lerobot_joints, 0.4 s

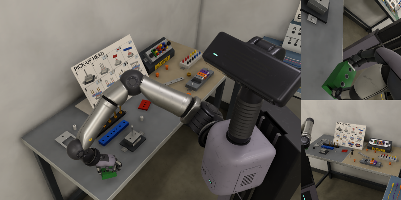R joints 122 33 27 89 141 85 22, 422 -221 923, 3 0 -100, -100 -1 -3, 47, tips 13 9 105, 20 69 105, 6 68 105, -8 34 51. Torso joints 785. Base. Camera 461 434 1833, -23 -72 -65, -95 31 0
{"j1.pos": 122.5, "j2.pos": 32.7, "j3.pos": 27.3, "j4.pos": 88.7, "j5.pos": 141.3, "j6.pos": 85.1, "j7.pos": 21.7, "grip.pos": 58, "thumb_x.pos": 13.1, "thumb_y.pos": 9.3, "thumb_z.pos": 104.6, "index_x.pos": 19.5, "index_y.pos": 68.6, "index_z.pos": 105.3, "middle_x.pos": 5.6, "middle_y.pos": 68.5, "middle_z.pos": 105.3, "ring_x.pos": -8.4, "ring_y.pos": 33.8, "ring_z.pos": 51.0, "t1.pos": 785.1, "forward.pos": 0.0, "left.pos": 0.0, "turn_left.pos": 0.0}

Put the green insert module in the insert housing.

{"j1.pos": 137.3, "j2.pos": 35.5, "j3.pos": 27.0, "j4.pos": 94.5, "j5.pos": 145.2, "j6.pos": 91.1, "j7.pos": 27.7, "grip.pos": 40, "thumb_x.pos": 14.1, "thumb_y.pos": 31.2, "thumb_z.pos": 100.7, "index_x.pos": 18.6, "index_y.pos": 57.9, "index_z.pos": 104.3, "middle_x.pos": 5.2, "middle_y.pos": 55.8, "middle_z.pos": 102.3, "ring_x.pos": -8.4, "ring_y.pos": 33.8, "ring_z.pos": 49.0, "t1.pos": 785.3, "forward.pos": -0.1, "left.pos": 0.0, "turn_left.pos": 0.0}
